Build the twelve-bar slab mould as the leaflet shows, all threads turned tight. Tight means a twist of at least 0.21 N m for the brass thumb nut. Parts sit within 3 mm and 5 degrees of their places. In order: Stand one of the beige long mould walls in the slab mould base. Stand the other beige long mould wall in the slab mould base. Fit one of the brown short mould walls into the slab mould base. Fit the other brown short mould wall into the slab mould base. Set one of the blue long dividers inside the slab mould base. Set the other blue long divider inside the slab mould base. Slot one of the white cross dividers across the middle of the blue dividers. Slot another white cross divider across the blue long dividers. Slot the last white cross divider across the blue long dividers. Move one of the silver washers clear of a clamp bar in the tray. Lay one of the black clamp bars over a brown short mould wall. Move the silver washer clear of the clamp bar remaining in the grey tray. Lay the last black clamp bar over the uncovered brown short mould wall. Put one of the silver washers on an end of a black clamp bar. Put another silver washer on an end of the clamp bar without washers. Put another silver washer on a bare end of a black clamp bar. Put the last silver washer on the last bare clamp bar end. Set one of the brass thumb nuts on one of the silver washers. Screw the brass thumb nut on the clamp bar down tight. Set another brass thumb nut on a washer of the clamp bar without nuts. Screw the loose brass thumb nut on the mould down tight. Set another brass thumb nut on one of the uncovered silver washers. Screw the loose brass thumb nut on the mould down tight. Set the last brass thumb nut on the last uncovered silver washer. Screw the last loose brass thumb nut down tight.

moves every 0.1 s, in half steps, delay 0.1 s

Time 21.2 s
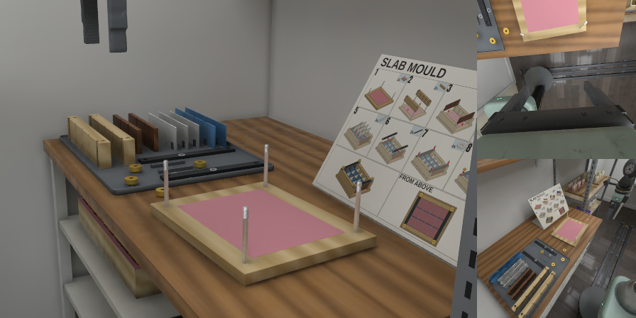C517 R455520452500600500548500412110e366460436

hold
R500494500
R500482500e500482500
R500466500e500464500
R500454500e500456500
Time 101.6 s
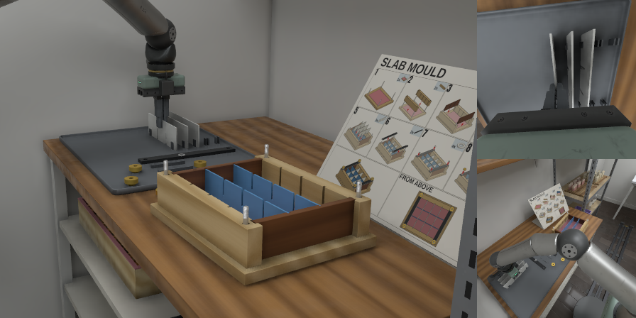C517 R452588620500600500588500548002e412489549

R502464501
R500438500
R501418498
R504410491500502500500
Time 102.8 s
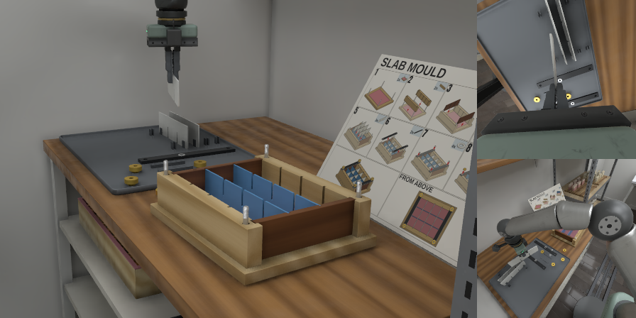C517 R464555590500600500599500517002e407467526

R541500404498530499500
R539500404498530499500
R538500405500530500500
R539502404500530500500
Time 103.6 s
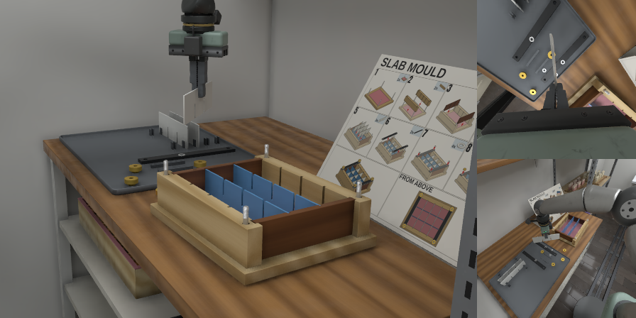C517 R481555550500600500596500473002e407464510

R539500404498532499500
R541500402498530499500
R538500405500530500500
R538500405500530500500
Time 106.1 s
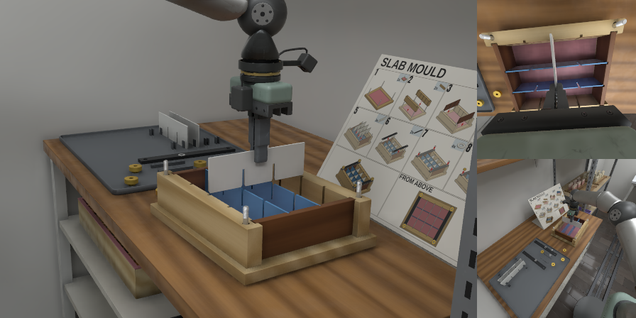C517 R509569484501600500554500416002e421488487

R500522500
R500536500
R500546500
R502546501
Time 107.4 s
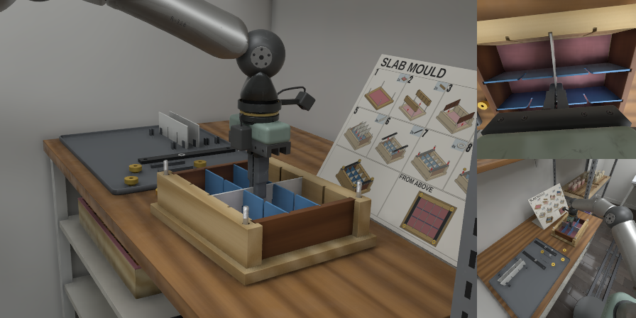C517 R509584484501600500554500416002e424495486

hold
hold
R500490500
R500474500e495490492
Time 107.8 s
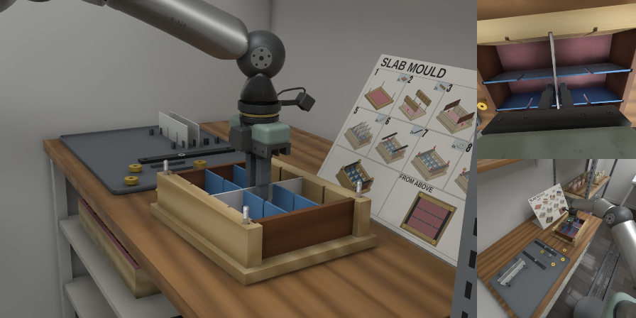C517 R509584484500600500554500416015e424494486

R495458513500496500503e490476498
R488446532500490500500
R479450561500482500500
R471468583500474500500
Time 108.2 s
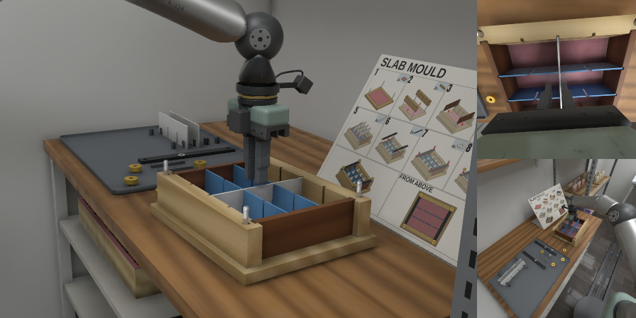C517 R508576487501600500557500418018e421489487

R467486597500470500500
R466494600499470502500
R464498600499470502500
R464500600500468500500
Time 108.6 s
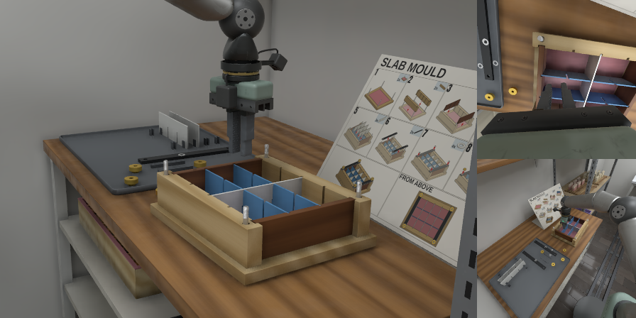C517 R499571510500600500575500434018e417477496

R464500600502468501500
R466500600502470501500
R465502598500470500500
R464500600500468500500e495492535
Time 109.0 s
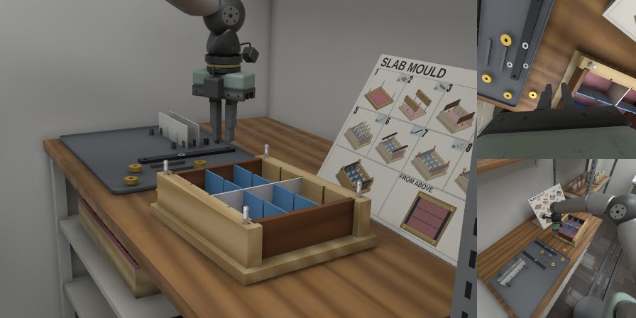C517 R491572532500600500589500454018e415473505

R466498600500470500500e497496535
R467500599500470500500e498498540
R464500600500468500500e499502542
R464500600500470500500
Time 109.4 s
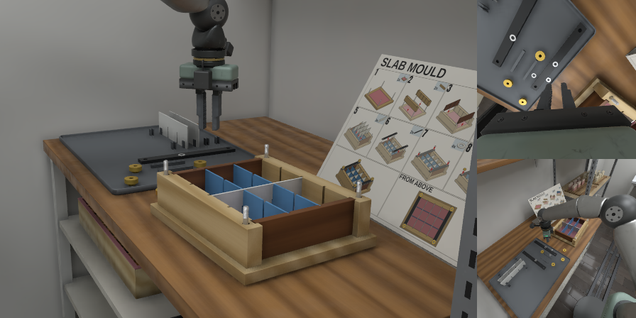C517 R483571555501600500597500477018e414473513

R464500600500470500500
R464500600500468500500
R464500600500468500500
R466500600500470500500
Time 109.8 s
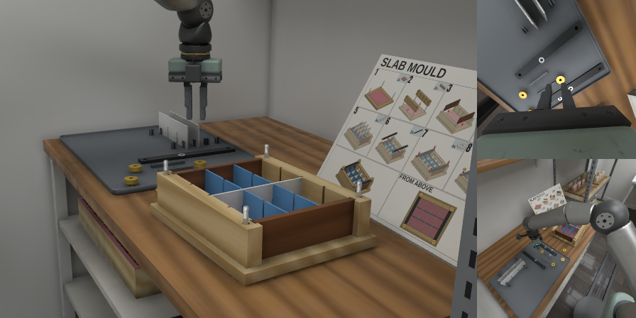C517 R475571577500600500600500501018e413475524

R466500600502470501500
R464502600502470501500
R466502596500470500500
R466502596500470500500
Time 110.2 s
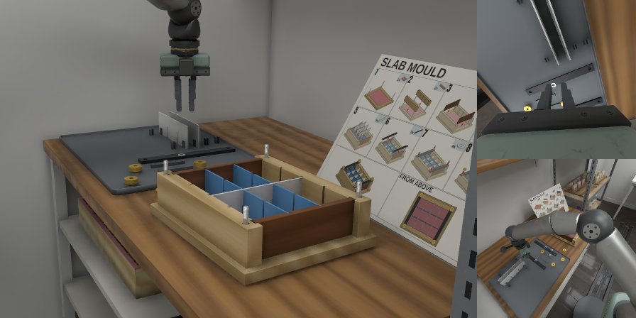C517 R467572599500600500597500524018e413480537

R468506589500472500500
R473512577500476500500
R478516562500482500500
R485520546500486500500
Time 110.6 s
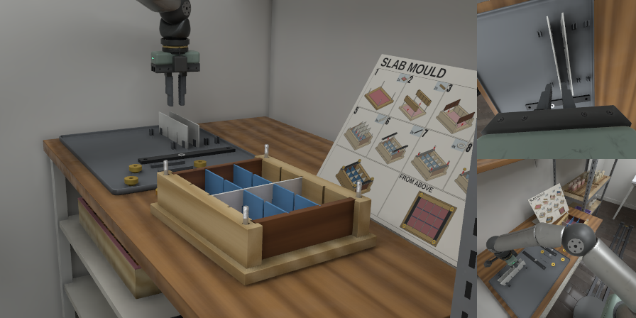C517 R461573618500600500590500543018e411487548

R491520529500490500500
R495518513
R499512504
hold
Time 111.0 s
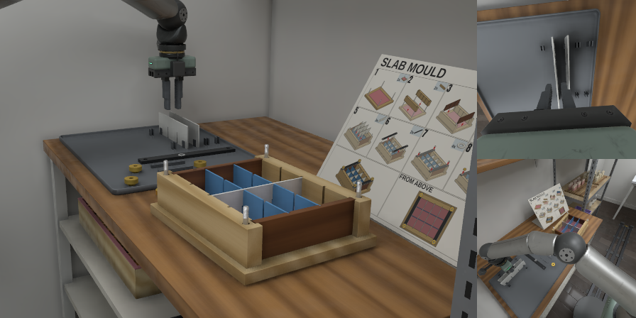C517 R459577623500600500588500548018e411491552

hold
hold
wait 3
R501500498
hold
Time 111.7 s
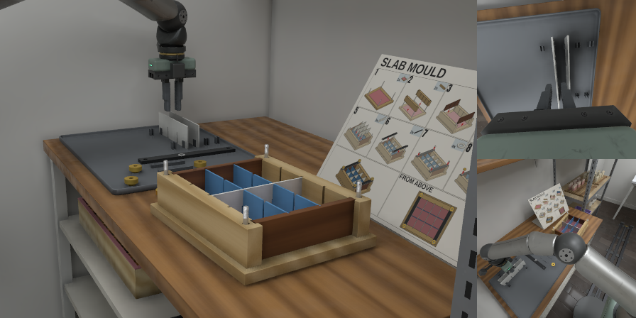C517 R459578623500600500588500548018e411491552

hold
hold
R500514500e506508496
R500528500e510516497
R502536501
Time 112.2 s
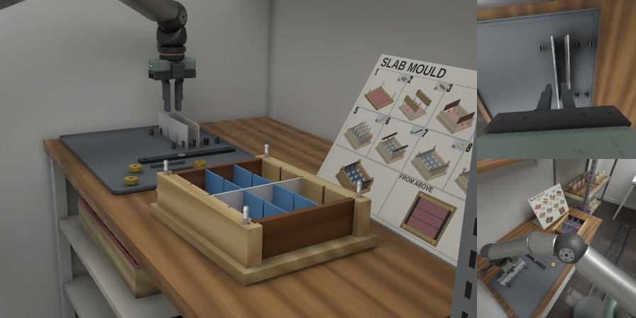C517 R459580623500600500588500548018e412493551

R500536500
R500530500
R500520500
R500510500
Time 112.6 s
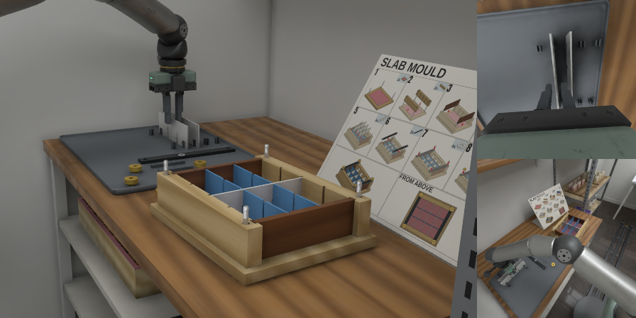C517 R459587623500600500588500548018e413496552

hold
hold
R500500500500500500482
hold
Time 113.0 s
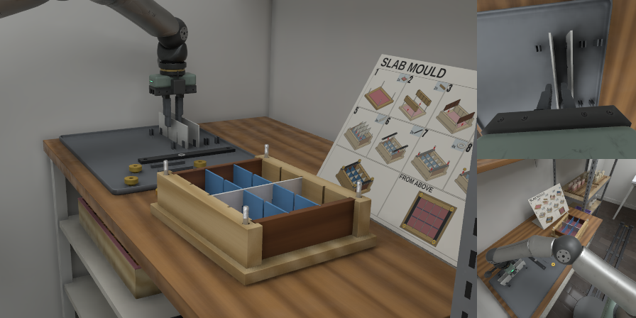C517 R459588623500600500588500548016e413496552

hold
hold
hold
hold
R500484500
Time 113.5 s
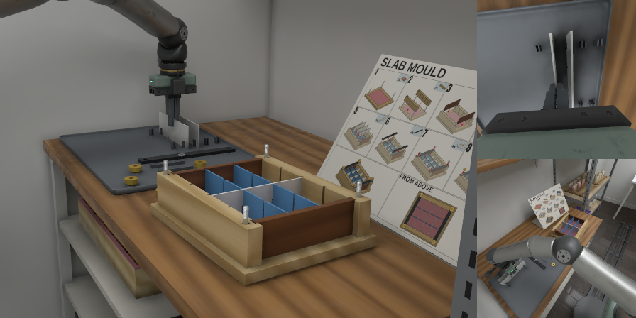C517 R459588623500600500588500548002e413496552

R500464500
R500438500
R501420498
R501410492500502500500
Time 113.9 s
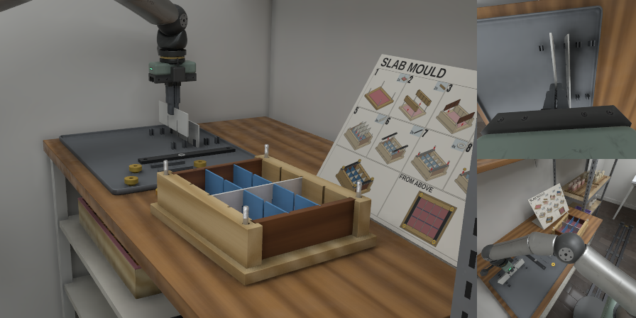C517 R459575623500600500588500548002e411490551

R505412481500506500500
R514424458500514500500
R520440435500522500500
R528460416500528500500
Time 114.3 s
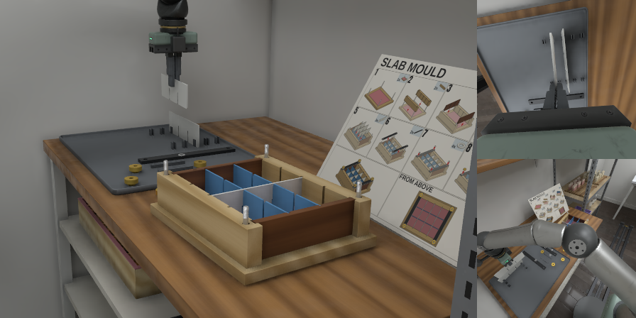C517 R462558614500600500592500539002e409479543

R531476407500532500500
R533490403500534500500e503468437
R531496403499534502500
R531500401499534502500
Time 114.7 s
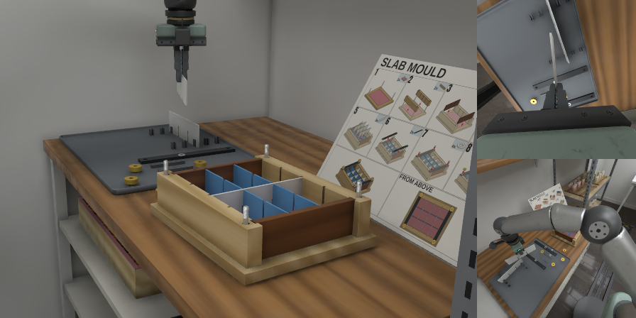C517 R468555595500600500598500517002e409472533

R531500401500534500500
R531500401500534500500
R531500401500534500500
R531500403500532500500
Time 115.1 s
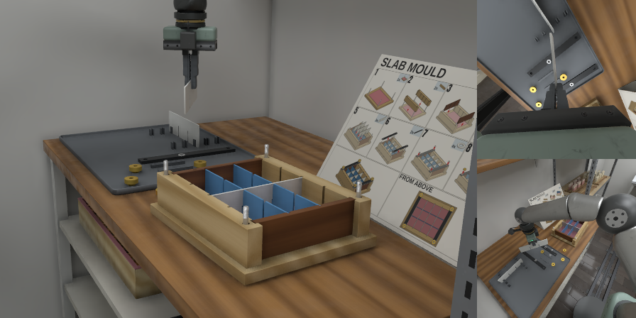C517 R476555571500600500599500488002e408466518

R531500401500532500500
R531500403500534500500
R531500403498534499500
R531500401498534499500
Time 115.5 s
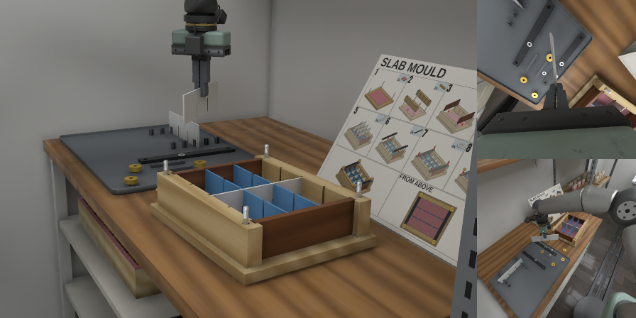C517 R483555549500600500593500463002e408464510

R533500401500534500500e506506457
R531500401500534500500
R531500401500534500500
R530500404500532500500
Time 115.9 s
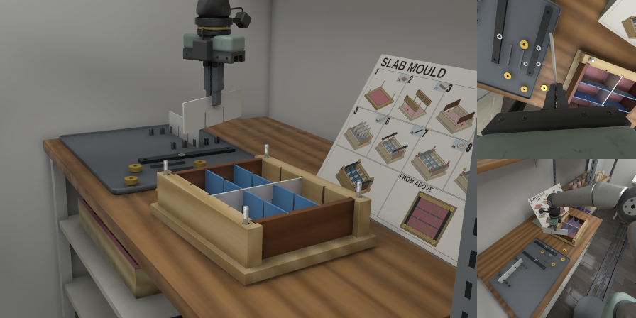C517 R489555529500600500581500442002e408465503

R531502401500532500500
R530506404500532500500
R530510411500532500500
R525520424500526500500
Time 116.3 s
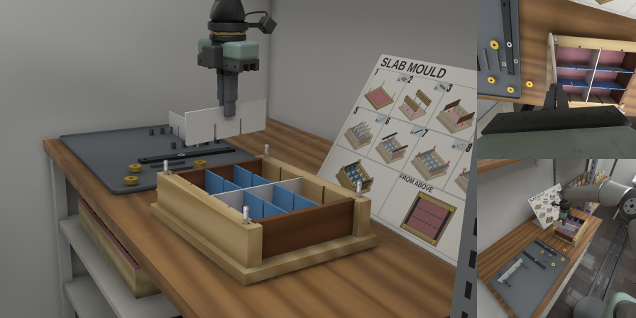C517 R497556505500600500562500422002e412470494

R518528441498520499500
R512536464498512499500
R505538487
R501528498
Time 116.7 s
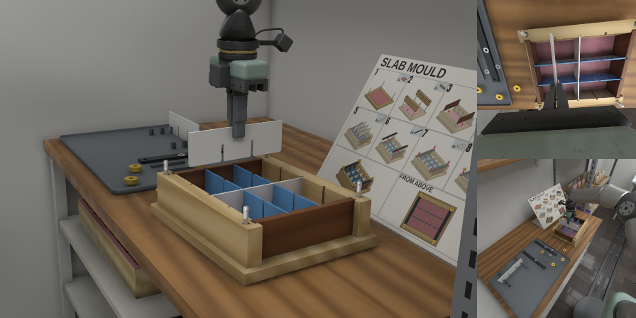C517 R500564497500600500554500416002e415475491

R499518502
hold
hold
hold
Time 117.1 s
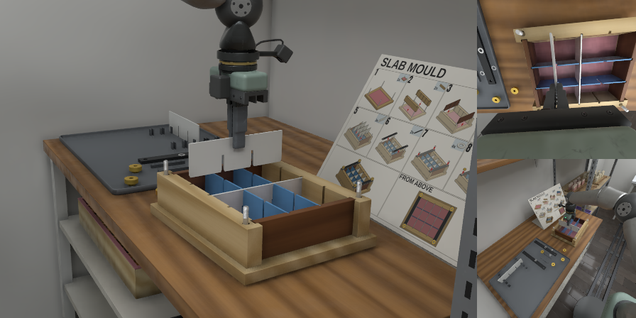C517 R500566497500600500554500416002e415476491

R500500500
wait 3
R503506499500502500500
R506512496
R503514497
R501514498
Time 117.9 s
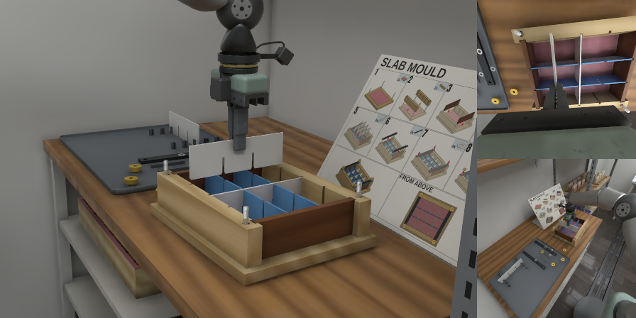C517 R501568496500600500553500415002e416478491

R500516500
R500522500
R500536500
R500546500
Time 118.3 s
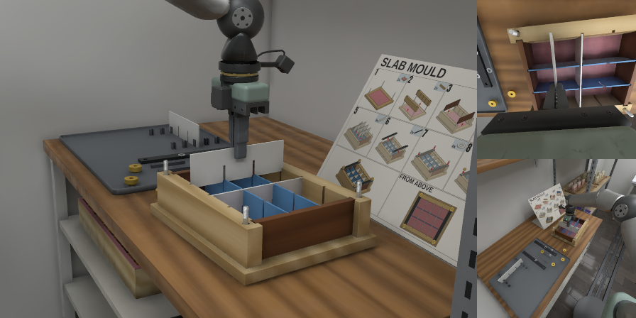C517 R501573496500600500554500416002e417480491

R500548500
R500544500
R500530500
R500518500
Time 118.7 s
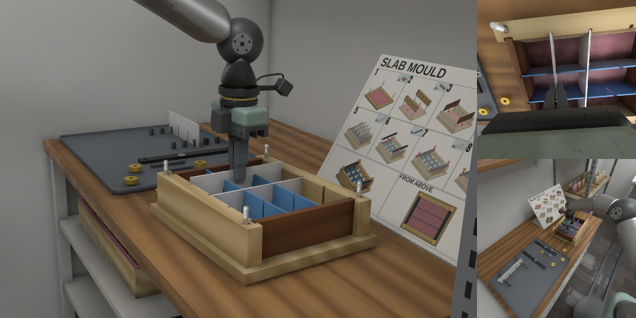C517 R501583496500600500554500416002e420484491

hold
hold
hold
R500500500500500500513
hold
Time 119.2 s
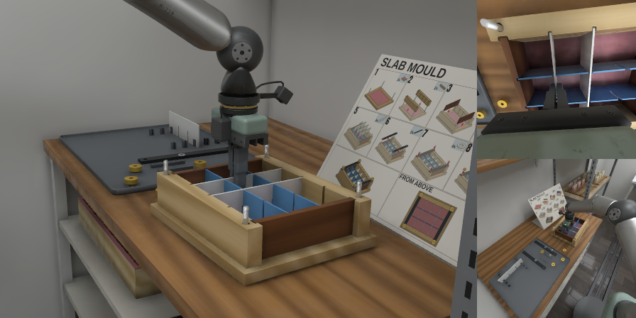C517 R501584496500600500554500416002e420484491

hold
hold
R500492500
R500476500
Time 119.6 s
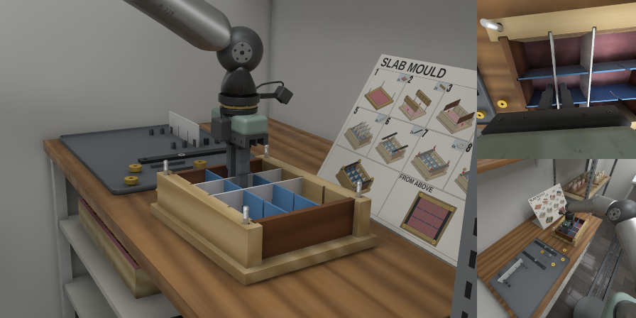C517 R501583496500600500554500416015e420484491

R498460512500496500503e488480498
R491448535500488500500
R483452562500480500500
R477470588500472500500
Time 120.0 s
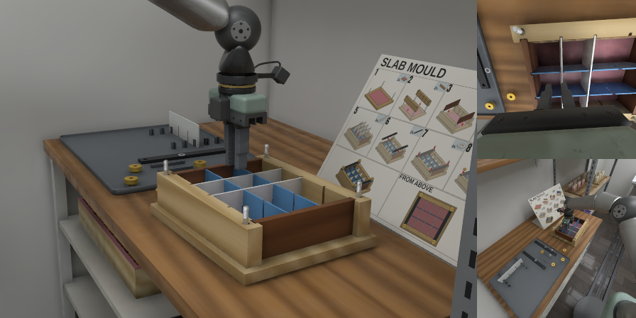C517 R499573504500600500561500421018e417478493

R476486598500468500500
R474494601500466500500
R472498601499466502500
R472500601499466502500
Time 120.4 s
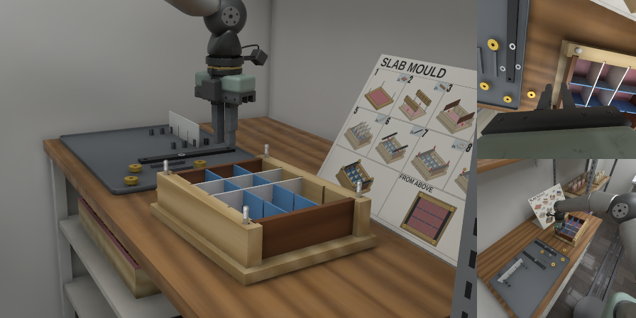C517 R493571526500600500579500438018e415474502

R474500603500466500500
R474500601500466500500
R474500601502466501500
R474500601502466501500
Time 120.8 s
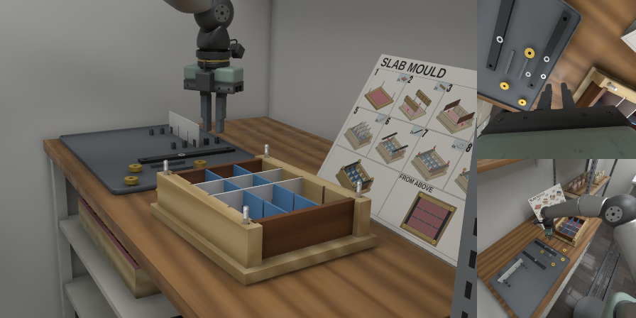C517 R487571549500600500592500462018e414473511

R472500601500468500500e503510537
R472500603500468500500
R472500601500466500500
R474502601500466500500
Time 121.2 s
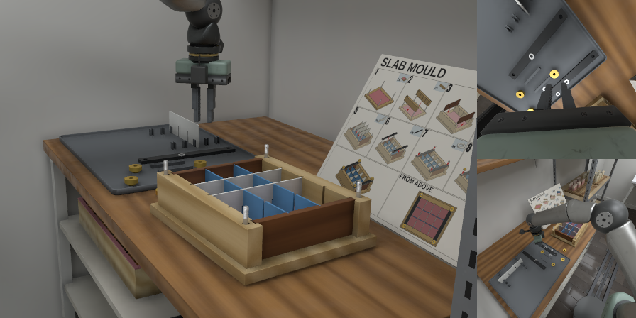C517 R480571571500600500599500487018e415476521

R474500601500466500500
R474500601502466501500
R472500601502466501500
R474500601500466500500
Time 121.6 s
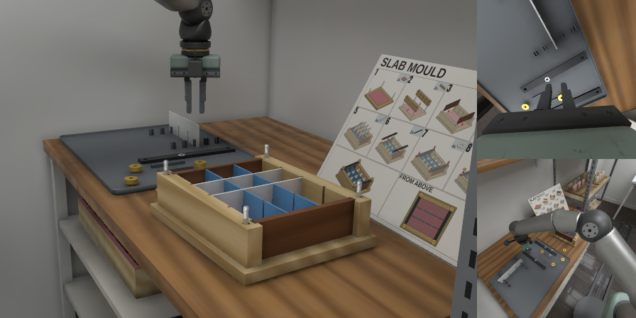C517 R474571594499600500599501513018e415481533

R475502600501468498500
R474504597501468498500
R477506590500470500500
R479512578500474500500
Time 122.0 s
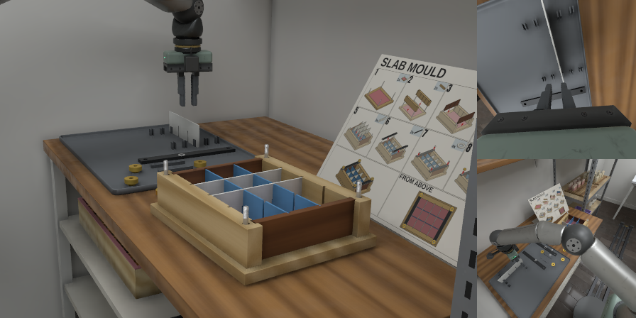C517 R468572616500600500593500537018e413490548

R485516561500480500500
R489518545500486500500
R493522529500490500500
R496518516
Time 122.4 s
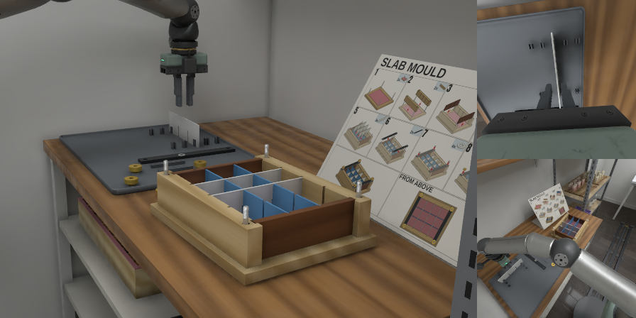C517 R466576626500600499588501548018e412499556

R499510504
R500504500
hold
R500500500
hold
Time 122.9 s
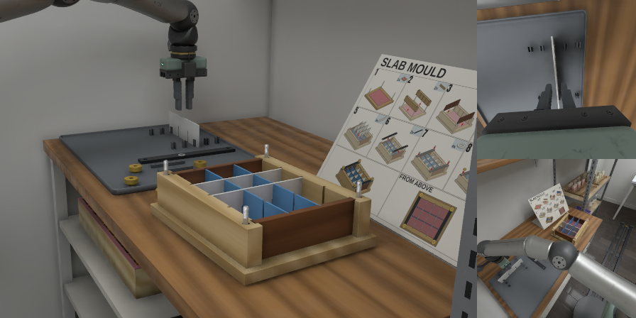C517 R465578627500600500588500548018e412499557

hold
R500514500
R500528500
R500536500
R500536500
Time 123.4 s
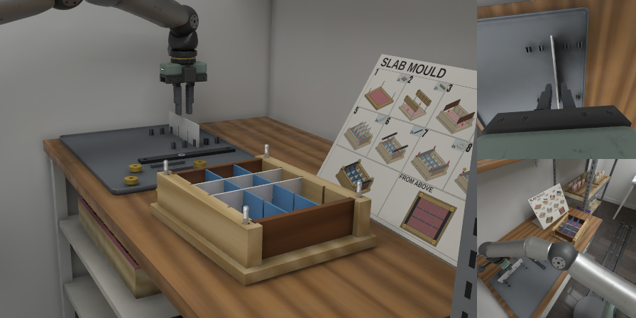C517 R465582627500600500588500548018e412501557

R500532500
R500522500
R500510500
hold
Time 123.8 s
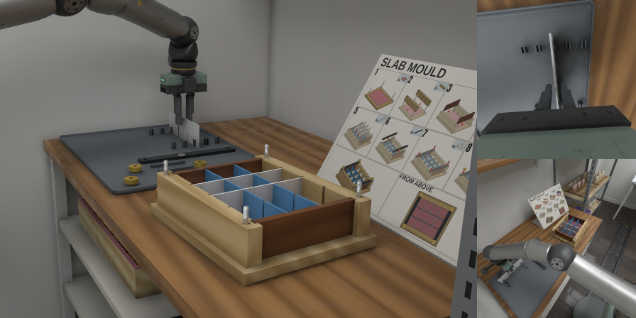C517 R465588627500600500588500548018e413504558

hold
R500500500500500500482
hold
hold
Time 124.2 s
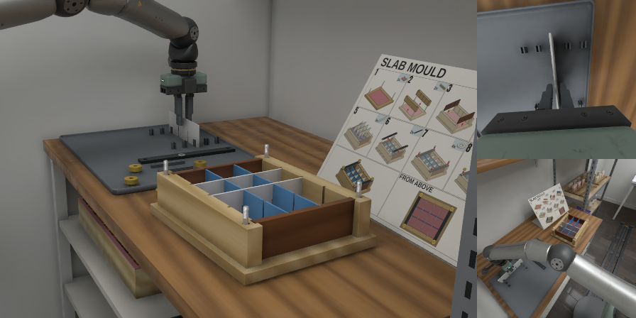C517 R465588627500600500588500548002e413504558

hold
hold
hold
R500484500
R500464500
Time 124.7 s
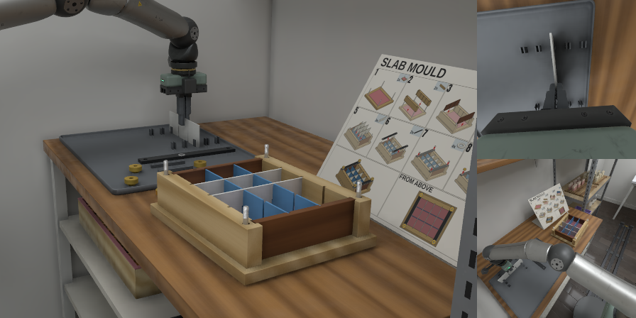C517 R465587627500600500588500548002e413504558

R500436500
R500416500e492464488
R500410500e492466488
R501414498500500500500e491470495
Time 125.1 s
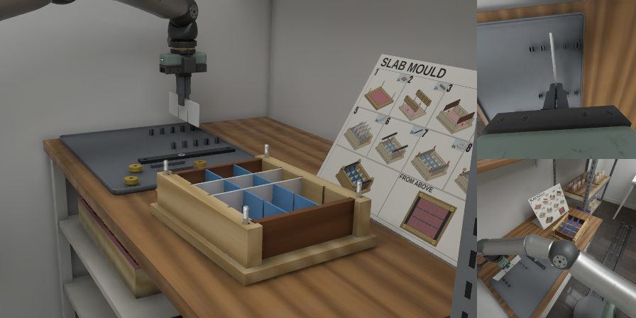C517 R465572627500600500588500548002e412498556

R500426500
R498440499
R500460500
R500478500
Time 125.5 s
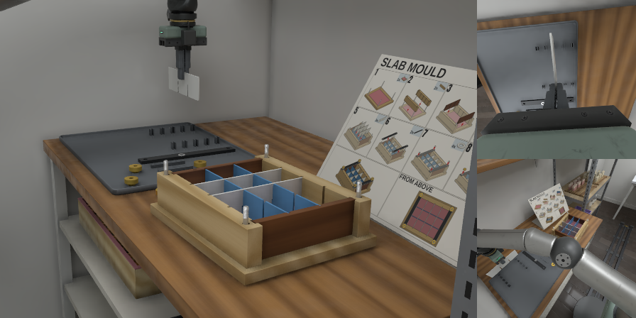C517 R465556627500600500588500548002e409492556

R501490503
hold
hold
R501500498
B500499500
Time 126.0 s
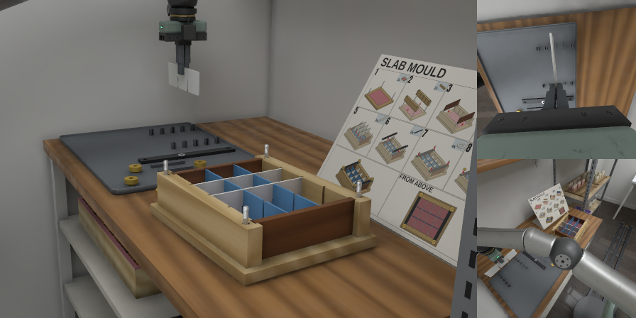C517 R465555627500600500588500548002e409492556

B500494500
B500484500
R501500498 B500472500
B500462500
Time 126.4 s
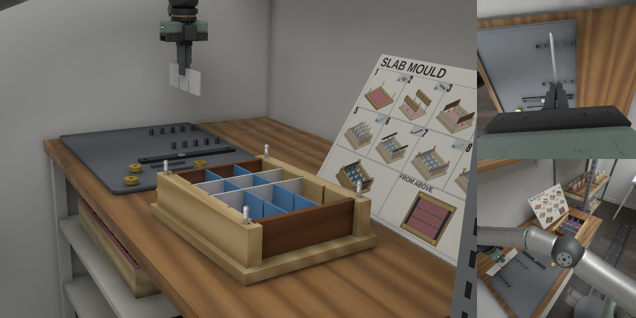C517 R468555623500600500588500548002e412492550

B500454499
B500446499
B500440500
B500437500
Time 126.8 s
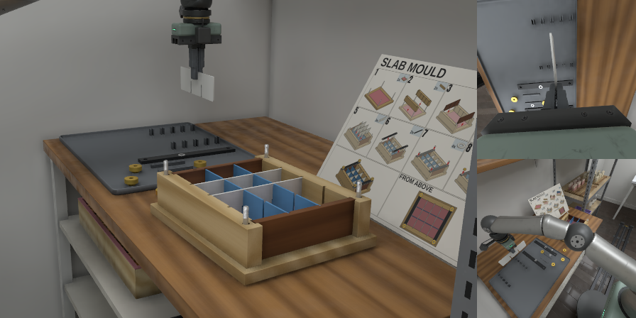C517 R477555607500600500588500548002e420492536

B500436499
B500437499
B500439500
B500443500
